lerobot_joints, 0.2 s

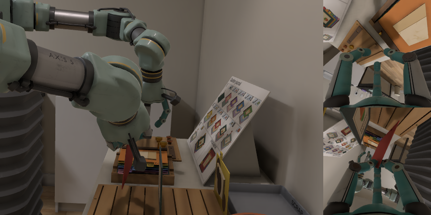R joints 73 71 -92 111 -56 46 8, 436 -200 975, 13 84 -53, -98 19 7, 0, tips 0 -8 146, 5 4 146, -5 4 145. L joints 90 15 -103 92 -136 116 -66, 504 99 930, 4 32 -94, -26 -91 -32, 35, tips 0 26 147, 22 -13 146, -22 -13 146. Torso joints 401. Base. Camera 414 -905 1168, 12 98 -18, 99 -11 6
{"right_j1.pos": 72.7, "right_j2.pos": 70.7, "right_j3.pos": -92.0, "right_j4.pos": 110.5, "right_j5.pos": -56.3, "right_j6.pos": 46.4, "right_j7.pos": 7.8, "right_grip.pos": 0, "right_thumb_x.pos": 0.0, "right_thumb_y.pos": -7.8, "right_thumb_z.pos": 146.2, "right_index_x.pos": 4.9, "right_index_y.pos": 4.0, "right_index_z.pos": 145.7, "right_middle_x.pos": -5.5, "right_middle_y.pos": 4.2, "right_middle_z.pos": 144.8, "left_j1.pos": 90.2, "left_j2.pos": 14.7, "left_j3.pos": -103.2, "left_j4.pos": 92.1, "left_j5.pos": -135.9, "left_j6.pos": 116.3, "left_j7.pos": -66.3, "left_grip.pos": 25, "left_thumb_x.pos": 0.0, "left_thumb_y.pos": 26.3, "left_thumb_z.pos": 146.7, "left_index_x.pos": 21.6, "left_index_y.pos": -12.5, "left_index_z.pos": 146.1, "left_middle_x.pos": -21.9, "left_middle_y.pos": -12.6, "left_middle_z.pos": 146.2, "t1.pos": 401.0, "forward.pos": 0.0, "left.pos": 0.0, "turn_left.pos": 0.0}

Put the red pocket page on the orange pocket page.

{"right_j1.pos": 65.6, "right_j2.pos": 72.1, "right_j3.pos": -89.3, "right_j4.pos": 112.0, "right_j5.pos": -45.6, "right_j6.pos": 38.0, "right_j7.pos": 8.6, "right_grip.pos": 17, "right_thumb_x.pos": 0.0, "right_thumb_y.pos": 15.1, "right_thumb_z.pos": 131.2, "right_index_x.pos": -20.4, "right_index_y.pos": -12.0, "right_index_z.pos": 122.9, "right_middle_x.pos": 20.0, "right_middle_y.pos": -11.3, "right_middle_z.pos": 123.7, "left_j1.pos": 91.5, "left_j2.pos": 18.6, "left_j3.pos": -103.8, "left_j4.pos": 93.5, "left_j5.pos": -133.5, "left_j6.pos": 111.1, "left_j7.pos": -78.0, "left_grip.pos": 25, "left_thumb_x.pos": 0.0, "left_thumb_y.pos": 26.5, "left_thumb_z.pos": 146.8, "left_index_x.pos": 21.5, "left_index_y.pos": -13.2, "left_index_z.pos": 145.7, "left_middle_x.pos": -21.4, "left_middle_y.pos": -12.7, "left_middle_z.pos": 146.2, "t1.pos": 401.0, "forward.pos": -0.2, "left.pos": -0.1, "turn_left.pos": 0.0}
